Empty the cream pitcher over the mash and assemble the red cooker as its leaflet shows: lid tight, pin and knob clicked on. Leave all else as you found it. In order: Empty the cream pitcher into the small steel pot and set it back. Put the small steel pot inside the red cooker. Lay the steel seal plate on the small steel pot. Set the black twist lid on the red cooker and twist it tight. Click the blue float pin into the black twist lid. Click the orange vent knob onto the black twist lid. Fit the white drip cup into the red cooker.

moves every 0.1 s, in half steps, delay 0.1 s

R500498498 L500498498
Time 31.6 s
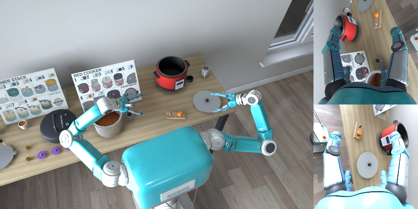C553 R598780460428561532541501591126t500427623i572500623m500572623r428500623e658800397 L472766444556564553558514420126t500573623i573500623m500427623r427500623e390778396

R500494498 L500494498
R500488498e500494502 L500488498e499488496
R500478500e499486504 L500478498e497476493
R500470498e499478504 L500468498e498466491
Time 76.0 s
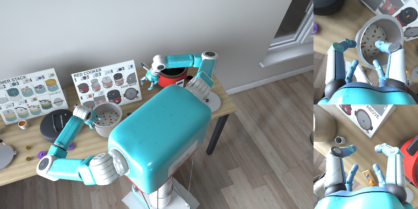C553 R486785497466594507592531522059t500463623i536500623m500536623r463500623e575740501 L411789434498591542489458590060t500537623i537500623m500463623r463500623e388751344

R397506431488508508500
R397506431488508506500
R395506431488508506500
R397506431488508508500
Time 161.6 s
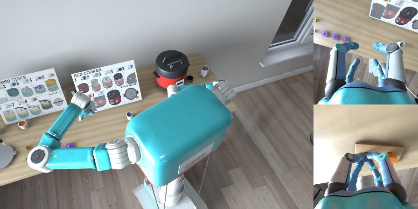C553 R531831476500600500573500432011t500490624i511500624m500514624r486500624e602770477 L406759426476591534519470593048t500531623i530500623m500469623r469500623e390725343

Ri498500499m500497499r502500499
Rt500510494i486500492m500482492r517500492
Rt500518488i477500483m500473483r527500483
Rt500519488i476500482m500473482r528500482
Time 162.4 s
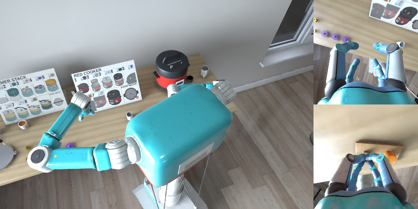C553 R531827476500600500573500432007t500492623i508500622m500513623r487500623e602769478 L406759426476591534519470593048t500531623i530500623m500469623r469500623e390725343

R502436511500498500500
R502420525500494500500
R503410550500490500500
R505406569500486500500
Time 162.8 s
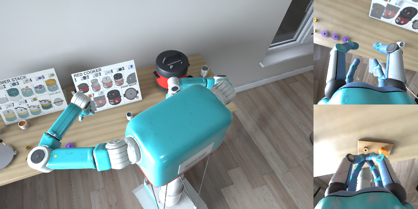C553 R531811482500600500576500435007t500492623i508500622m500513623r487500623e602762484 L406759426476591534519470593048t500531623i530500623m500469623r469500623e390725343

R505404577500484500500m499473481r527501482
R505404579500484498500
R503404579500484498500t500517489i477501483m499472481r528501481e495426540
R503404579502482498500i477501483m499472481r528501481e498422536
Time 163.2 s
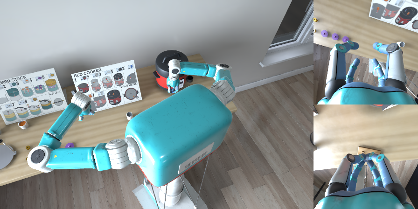C553 R532791499500600499583500444007t500492623i508500622m500513623r487500623e602747493 L406759426476591534519470593048t500531623i530500623m500469623r469500623e390725343

R504406583502482500500i477501483m499472481r528501481e495420532
R503410585500482500500t499518488i476501482m499471480r529501480e494418527
R502416589500482498500i476501482m498471479r529501479
R502424589502482498500t499518487i475501481m498470478r530501478e480436518
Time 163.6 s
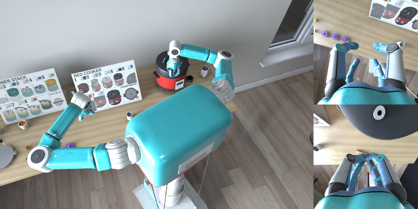C553 R532771518500600500590500456007t500492623i508500622m500513623r487500623e600730499 L406759426475591534519470593048t500531623i530500623m500469623r469500623e390725343

R503438577502484500500t499519487i475501481m498469478r530501478e480444514
R504452564500486500500i474501480m498469477r531501477e484458509
R502468544500490500500t499519486i473501479m498468476r531501476
R500480527t499520486i473501479m498468476r532501476
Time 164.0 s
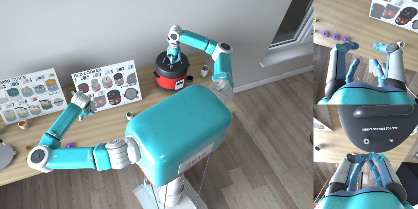C553 R533761532499600499594500465007t500493622i508500622m500513623r488500623e596721502 L406759426475591534519470593048t500531623i530500623m500469623r469500623e390725343

R501488513502498500500t499520485i473501478m498467475r532501475
R502494502t499521485i472501477m498467474r533501474
Rt499521485i472501477m498466473r533501474
Rt499521484i471501476m498466472r534501473
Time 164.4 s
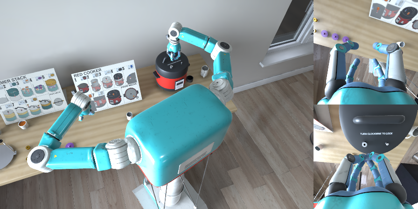C553 R533760534499600500594501466007t500493622i508500622m500513623r488500623e596720502 L406759426476591534519470593048t500531623i530500623m500469623r469500623e390725343

Rt499522484i471501476m498465472r534501472
Rt499522484i470501475m498465471r535501472
R500502498t499522484i470501475m498465471r535501472
R496510499t499522484i470502475m498465471r535501472
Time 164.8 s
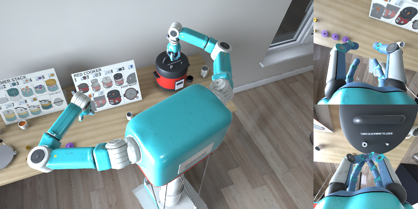C553 R533760534499600500594501466006t500493622i508500622m500513623r488500623e596720502 L406759426476591534519470593048t500531623i530500623m500469623r469500623e390725343

R491520502t499522484i471502475m498465471r535502472
R489532504t499522484i471502476m498465471r535502472
R491534504t499522484i471502476m498465471r535502472
R494526501t499522484i471502476m497465471r535502472
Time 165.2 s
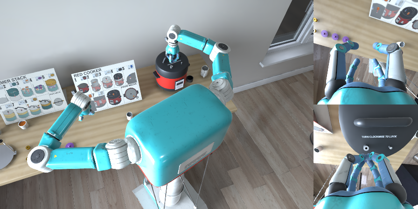C553 R531767535499600500594500466006t500493622i508500622m500513623r488500623e594723502 L406759426476591534519470593048t500531623i530500623m500469623r469500623e390725343

R498514498t499522484i471502476m497465471r535502471
Rt499522484i471502476m497465471r535502471
Rt499522484i471502476m497465471r535502471
Rt499522484i471502476m497465471r535502471
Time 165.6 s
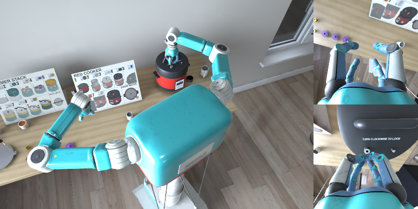C553 R530769535499600500594500466006t500493622i508500622m500513623r488500623e593724502 L406759426476591534519470593048t500531623i530500623m500469623r469500623e390725343

Rt499521484i471502476m497465470r535502471
R502502500t499521484i471502476m497465470r535502471
R503508503t499521484i471502476m497465471r535502471
R503514505t499521484i471502476m497465471r535502471
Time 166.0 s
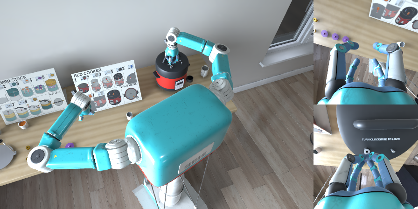C553 R531770535499600500594501466006t500493622i508500622m500513623r488500623e594725502 L406759426476591534519470593048t500531623i530500623m500469623r469500623e390725343

R502514502t499521484i471502476m497465471r535502471
R502512500t499521484i471502476m497465471r535502471
R502510498t499521484i471502476m497465471r535502471
R500510498t499521485i471502477m497465471r535502471
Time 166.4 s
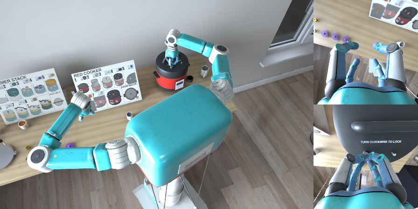C553 R531773536500600500594500466006t500493622i508500622m500513623r488500623e594726501 L406759426476591534519470593048t500531623i530500623m500469623r469500623e390725343

R500508498t499521485i471502477m497465471r535502472
Rt499521485i472502477m497465471r535502471
Rt499521485i472502477m497465471r535502471
R500510498t499521485i472502477m497465471r535502471
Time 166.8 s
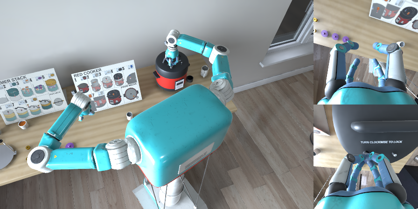C553 R531773536499600501594501466006t500493622i508500622m500513623r488500623e594726501 L406759425475591534519470593048t500531623i530500623m500469623r469500623e390725342

Rt499521485i472502477m497465471r535502472
Rt499521485i472502478m497465471r535502472
R500506500t499521485i472502478m497465471r535502472
R500500500t499521485i472503478m497465471r535502472
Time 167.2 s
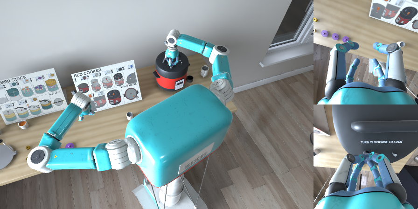C553 R531773536499600500594501466006t500493622i507500622m500513623r488500623e593726501 L406759425475591534519470593048t500531623i530500623m500469623r469500623e390725342

R500496500t499521485i472503478m497465471r535502471
Rt499521485i472503478m497465471r535502471
Rt499521485i472503478m497465471r535502471
Rt499521485i472503478m497465471r535502471
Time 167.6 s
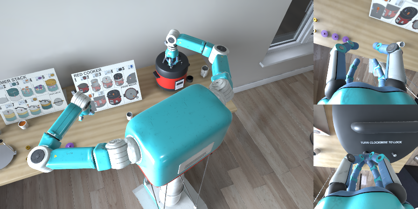C553 R531773536500600500594500466006t500493622i508500622m500513623r488500623e593726502 L406759426476591534519470593048t500531623i530500623m500469623r469500623e390725343

Rt499521485i472503478m497465471r535502471
R502500498t498521485i472503478m497465470r535502471
R502502498t498521485i472503478m496465470r535503471
R500504498t498520485i472503478m496465470r535503471
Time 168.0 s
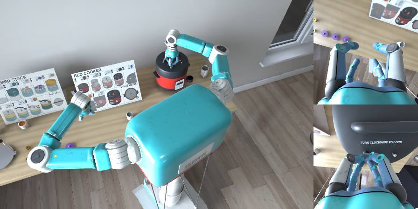C553 R531773536499600500594501466006t500493622i508500622m500513623r488500623e593726501 L406759426476591534519470593048t500531623i530500623m500469623r469500623e390725342

R500506498t498520485i473503478m496465470r535503471
Rt498520485i473503478m496465470r535503471
R502506498t498520485i473503478m496465470r535503471
R502504498t498520486i473503479m496465471r535503471
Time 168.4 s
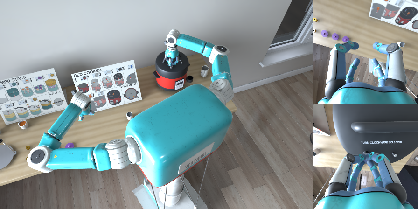C553 R531773536499600500594501466006t500493622i508500622m500513623r488500623e593726501 L406759426475591534519470593048t500531623i530500623m500469623r469500623e390725342

R502502500t498520486i473503479m496465471r535503471
Rt498520486i473503479m496465471r535503471
R502502498t498520486i473503479m496465471r535503471
R503500497t498520486i473503479m496465471r535503471
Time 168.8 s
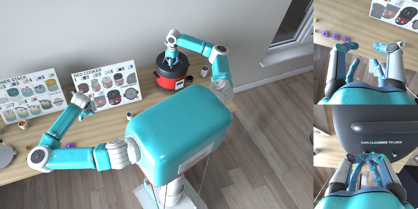C553 R531773536499600500594501466006t500493622i508500622m500513623r488500623e593726501 L406759426476591534519470593048t500531623i530500623m500469623r469500623e390725342

Rt498520486i473503479m496465470r535503471
R500498498t498520486i473503479m496465470r535503471
Rt498520486i473503479m496465470r535503471
R500500498t498520486i473503479m496465470r535503471
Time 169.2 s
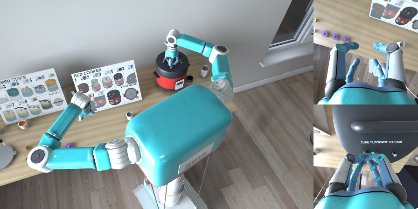C553 R531773536499600500594501466006t500493622i508500622m500513623r488500623e593726501 L406759426476591534519470593048t500531623i530500623m500469623r469500623e390725342

R500502498t498520486i473503480m496465471r535503471
R500504498t498520486i473503479m496465470r535503470
Rt498520486i473503479m496465470r535503470
R500506498t498520486i473503479m496465470r535503470
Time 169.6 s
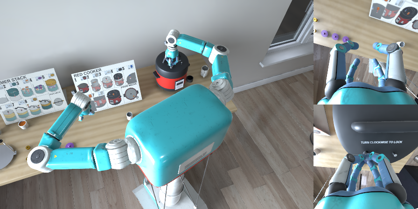C553 R531773536499600500594501466006t500493622i508500622m500513623r488500623e593726501 L406759426475591534519470593048t500531623i530500623m500469623r469500623e390725342

R498504500t498520486i473503479m496465470r535503470
R498502502t498520486i473503480m496465470r535503471
R500502500t498520486i474503480m496465470r535503471
R500500500t498520486i474503479m496465470r535503470
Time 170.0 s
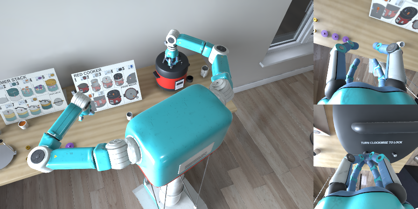C553 R530773536500600500594500466006t500493622i508500622m500513623r488500623e593726502 L406759426475591534519470593048t500531623i530500623m500469623r469500623e390725342

R502498502t498520486i474503479m496465470r535503470
R502500502t498520486i474503480m496465470r535503471
R502498500t498520486i474503480m496465470r535503471
R505498497t498520486i474504480m496465470r535503470
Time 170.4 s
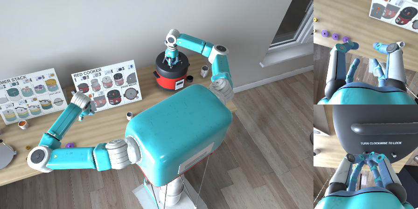C553 R530773536499600500594500466006t500493622i508500622m500513623r488500623e593726502 L406759426476591534519470593048t500531623i530500623m500469623r469500623e390725342

R505500497t498520486i474504480m496465470r535503470
R502502498t498520486i474504480m496465470r535503470
R502504498t498520486i474504480m496465470r535503470
Rt498520486i474504480m496465470r535503470
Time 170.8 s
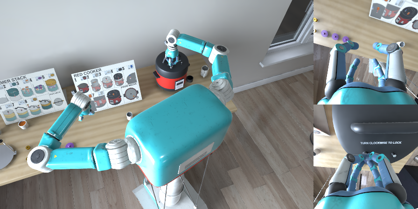C553 R531773536499600500594501466006t500493622i508500622m500513623r488500623e593726501 L406759426476591534519470593048t500531623i530500623m500469623r469500623e390725342

Rt498520486i474504480m495465470r535503470
R504502499t498520486i474504480m495465470r535503470
R505502497t498520487i474504481m495465470r535503471
R505502495t498519487i474504481m495465470r535503471
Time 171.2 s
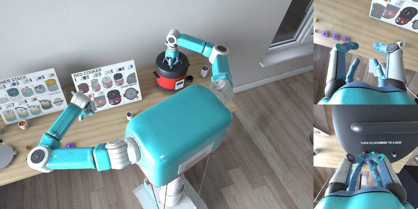C553 R531773536499600500594501466006t500492622i508500622m500512623r488500623e594726501 L406759426476591534519470593048t500531623i530500623m500469623r469500623e390725342

R505500495t498520487i474504481m495465470r535503471
R505498495t498520486i474504480m495465470r535503470
Rt498520486i474504480m495465470r535503470
R501498496t498520486i474504480m495465470r535503470
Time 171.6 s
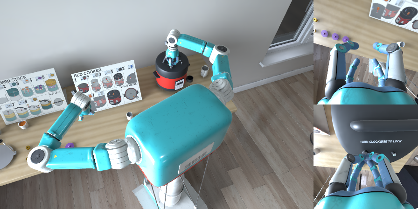C553 R531773536499600500594501466007t500492622i508500622m500512623r488500623e594726501 L406759426476591534519470593048t500531623i530500623m500469623r469500623e390725342

R498498498t498520487i474504481m495465470r535503471
R498500498t498520487i474504481m495465470r535503471
R500502498t498520487i474504481m495465470r535503471
R502504498t498520486i474504480m495465470r535503470
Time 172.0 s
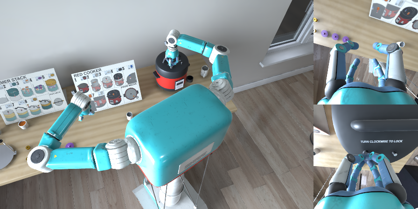C553 R531774535499600500594501466007t500492623i508500622m500512623r488500623e594726501 L406759426476591534519470593048t500531623i530500623m500469623r469500623e390725342

R502504498t498520486i474504481m495465470r535503470
R502506500t498520486i474504481m495465470r535503470
Rt498520486i474504481m495465470r535503470
R502504498t498520486i474504481m495465470r535503470
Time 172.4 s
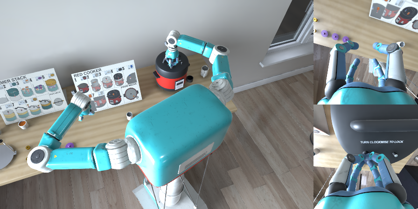C553 R531775535499600500594501466007t500492623i508500622m500512623r488500623e594727501 L406759426476591534519470593048t500531623i530500623m500469623r469500623e390725342

R502506498t498520486i474504481m495465470r535503470
R502508498t498520486i475504481m495465470r535503470
R502510498t498520486i475504481m495465470r535503470
R502512498t498520486i475504481m495465470r535503470
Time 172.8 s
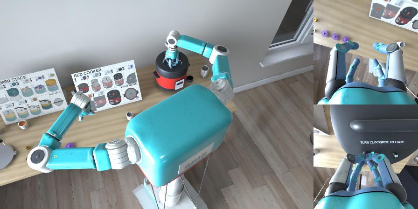C553 R531775535499600500594501466006t500492623i508500622m500512623r488500623e594727501 L406759425476591534519470593048t500531623i530500623m500469623r469500623e390725342

R502516500t498519486i475504481m495465470r535503470
R502516500t498519486i475504481m495465470r535503470
R502512498t498519486i475504481m495465470r535503470
R502516498t498519487i475504481m495465470r535503471
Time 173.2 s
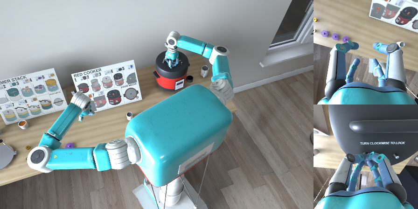C553 R531776535499600500594501466006t500492622i508500622m500512623r488500622e594727501 L406759425476591534519470593048t500531623i530500623m500469623r469500623e390725342

R502518498498500500500t498519487i475504481m495465470r535503471
R502518498497500497500t498519487i475504482m495465471r535503471
R502520498497500497500t498519487i475504482m495465471r535503471
R502520498497500497500t500523483i469500474m500466474r534500474
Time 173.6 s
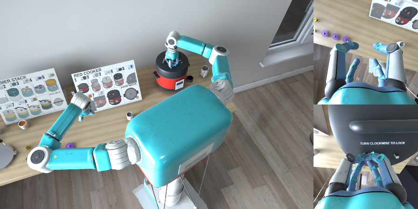C553 R531776536500600499594500466006t500492622i508500622m500512622r488500622e593727501 L406759425475591534519470593048t500531623i530500623m500469623r469500623e390725342

R502522498
R502522498497500497500
R502500502500500500500 B500500500
hold
